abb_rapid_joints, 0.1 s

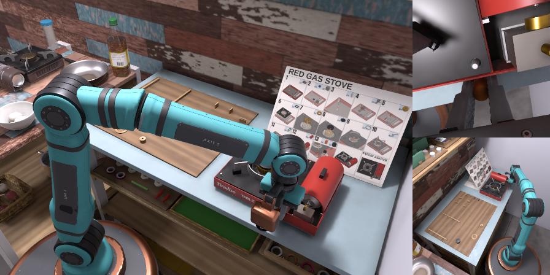R joints 52 7 100 0 73 118, 463 -516 49, 1 0 -100, 18 -98 0, 17. Camera -112 -799 830, 55 54 -64, 70 -71 0
MoveAbsJ [52.2,6.6,99.9,0.4,73.0,117.5], vmax, fine, tool0;
g_MoveTo 16.7;

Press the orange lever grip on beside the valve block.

MoveAbsJ [52.2,6.8,100.3,0.4,72.7,117.5], vmax, fine, tool0;
g_MoveTo 0.2;
